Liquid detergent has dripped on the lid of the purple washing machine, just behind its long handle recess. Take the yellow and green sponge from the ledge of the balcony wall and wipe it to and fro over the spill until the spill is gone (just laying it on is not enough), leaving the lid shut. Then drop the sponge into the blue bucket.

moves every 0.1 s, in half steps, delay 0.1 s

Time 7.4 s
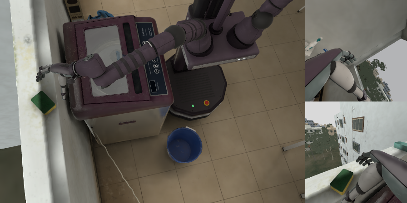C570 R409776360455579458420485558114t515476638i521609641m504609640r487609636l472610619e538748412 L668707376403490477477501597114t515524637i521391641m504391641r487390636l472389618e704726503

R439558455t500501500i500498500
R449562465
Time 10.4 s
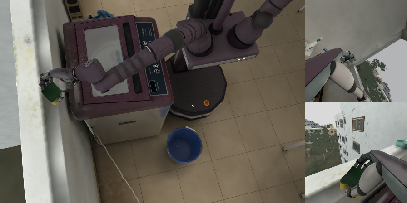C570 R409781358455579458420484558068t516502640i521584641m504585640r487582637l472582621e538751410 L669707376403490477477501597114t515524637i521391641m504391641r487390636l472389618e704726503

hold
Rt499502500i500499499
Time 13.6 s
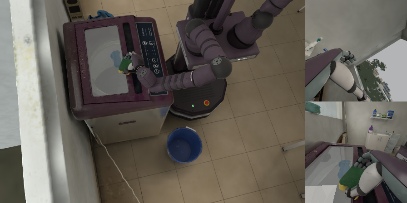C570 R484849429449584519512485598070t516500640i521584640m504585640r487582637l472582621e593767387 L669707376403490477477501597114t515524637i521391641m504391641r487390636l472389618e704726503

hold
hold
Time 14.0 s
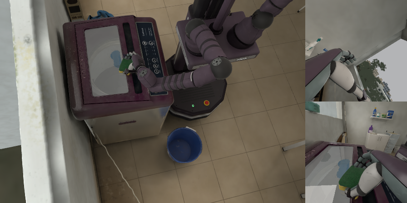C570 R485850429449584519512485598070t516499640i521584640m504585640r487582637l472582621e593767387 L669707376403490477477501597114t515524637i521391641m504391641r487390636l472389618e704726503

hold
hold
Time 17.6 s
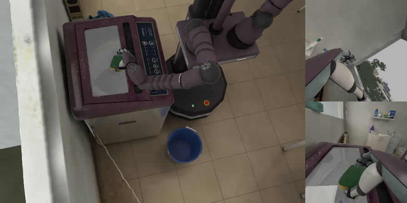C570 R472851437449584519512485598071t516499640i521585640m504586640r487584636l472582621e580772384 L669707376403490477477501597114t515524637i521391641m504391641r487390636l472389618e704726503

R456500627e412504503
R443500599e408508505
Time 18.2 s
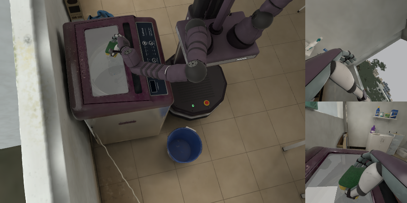C570 R463851457449584519512485598071t516499640i521585640m504586640r488586636l472582621e566772384 L668707376403490477477501597114t515524637i521391641m504391641r487390636l472389618e704726503

R524500348e566504493
R530498348500502500500r501500500e562502495
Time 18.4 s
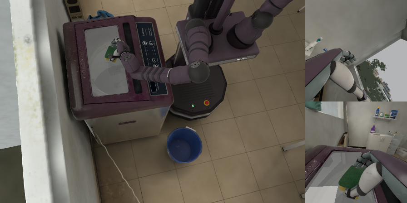C570 R464851447449584519512485598072t516499640i521585640m504586640r487587636l472582621e570773384 L669707376403490477477501597114t515524637i521391641m504391641r487390636l472389618e704726503

R534484367498506498500
R540466395498514494500
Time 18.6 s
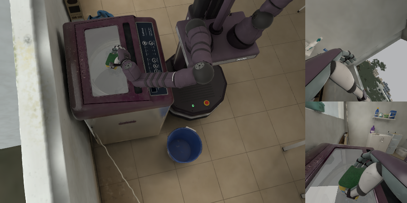C570 R466851436449584520512484598072t516499640i521585640m504586640r487587636l472582621e575773383 L669707376403490477477501597114t515524637i521391641m504391641r487390636l472389618e704726503

R561440439496524492500
R582418481494532488500
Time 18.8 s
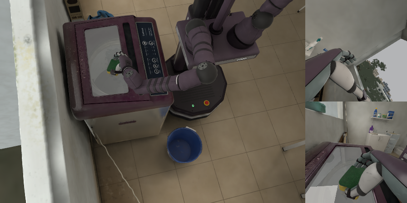C570 R469849426450584521514485598071t516499640i521585640m504586640r488588636l472582621e578772384 L669707376403490477477501597114t515524637i521391641m504391641r487390636l472389618e704726503

R608414510494538486500r499500500
R618420524494538486500
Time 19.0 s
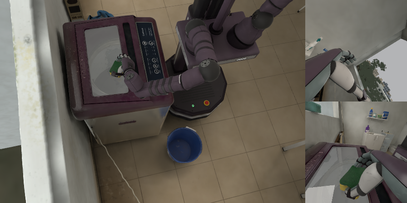C570 R474844423454586523521485597071t516499640i521585640m504586640r488588636l472582621e580768386 L668707376403490477477501597114t515524637i521391641m504391641r487390636l472389618e704726503

R594446523496530488500
R558468515r501500500
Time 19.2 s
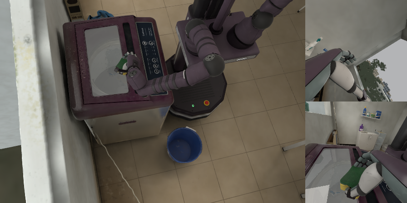C570 R483838425460588526530486594071t516499640i521585640m504586640r487588636l472582621e584762389 L669707376403490477477501597114t515524637i521391641m504391641r487390636l472389618e704726503

hold
hold
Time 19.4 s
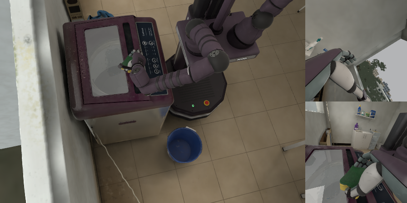C570 R489834426463589528536486592071t516499640i521585640m504586640r487588636l472582621e587759391 L669707376403490477477501597114t515524637i521391641m504391641r487390636l472389618e704726503

hold
hold
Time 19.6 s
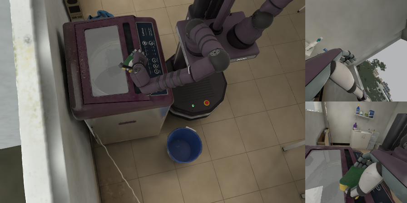C570 R490834426464589528537486592071t516499640i521585640m504586640r488589636l472582621e588758392 L669707376403490477477501597114t515524637i521391641m504391641r487390636l472389618e704726503

hold
hold
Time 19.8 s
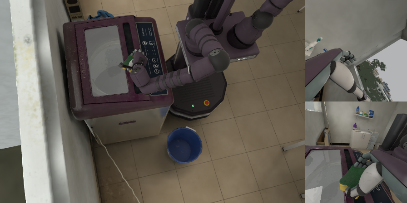C570 R491834426465589528537486592071t516499640i521584640m504586640r488589636l472582621e588758392 L669707376403490477477501597114t515524637i521391641m504391641r487390636l472389618e704726503

R500500502
R498500500
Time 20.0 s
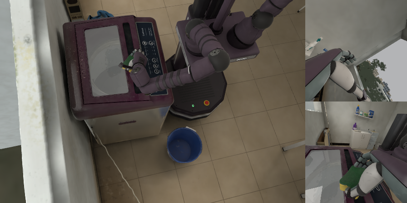C570 R491834426465589528537486592071t516499640i521584640m504586640r488589636l472582621e587758392 L669707376403490477477501597114t515524637i521391641m504391641r487390636l472389618e704726503

hold
hold
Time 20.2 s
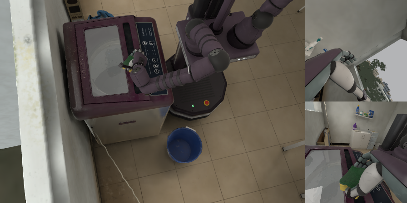C570 R490834426465589528537486592071t516499640i521584640m504586640r488589636l472582621e587758392 L669707376403490477477501597114t515524637i521391641m504391641r487390636l472389618e704726503

R500500502
hold
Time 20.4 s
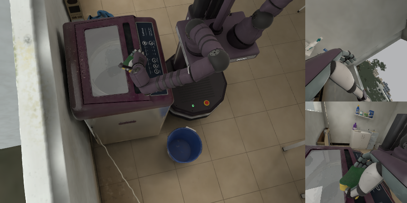C570 R490834426465589528537486592071t516499640i521584640m504586640r488589636l472582621e587758392 L669707376403490477477501597114t515524637i521391641m504391641r487390636l472389618e704726503

hold
R514492478494494502500e520484514
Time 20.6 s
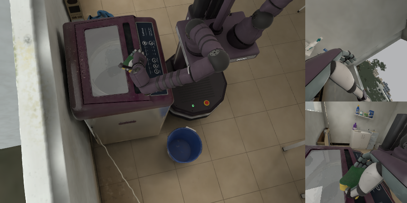C570 R490834426465589528537486592071t516499640i521584640m504586640r488589636l472582621e587758392 L669707376403490477477501597114t515524637i521391641m504391641r487390636l472389618e704726503

R527486452488490502500
R545478419480484504500
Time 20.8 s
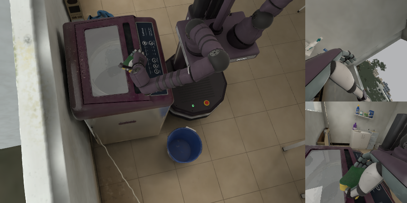C570 R490834426464589528537486592071t516499640i521584640m504586640r488589636l472582621e588758392 L669707376403490477477501597114t515524637i521391641m504391641r487390636l472389618e704726503

R555474401476482504500
R558470385474480504500
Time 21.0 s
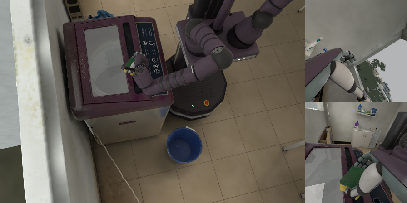C570 R493833420463590523534490594071t516499640i521584640m504586640r488589636l472582621e592756394 L669707376403490477477501597114t515524637i521391641m504391641r487390636l472389618e704726503

R560470377474478502500
R560472373474478502500e553474543
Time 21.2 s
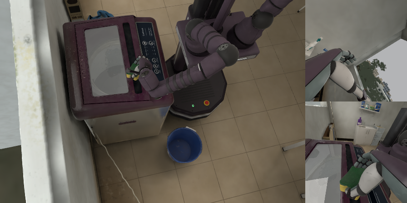C570 R498831411460591515529497596071t516499640i521584640m504586640r488589636l472582621e598753397 L669707376403490477477501597114t515524637i521391641m504391641r487390636l472389618e704726503

R558478369474480500500
R558484369474482498500
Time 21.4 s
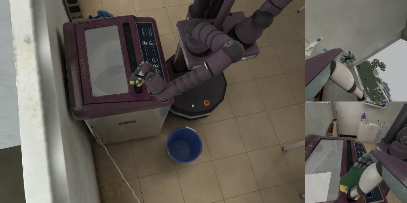C570 R502829401459591506523504597071t516499640i521584640m504586640r488589636l472582621e602752400 L669707376403490477477501597114t515524637i521391641m504391641r487390636l472389618e704726503

R558492367476484496500
R558502367476486494500
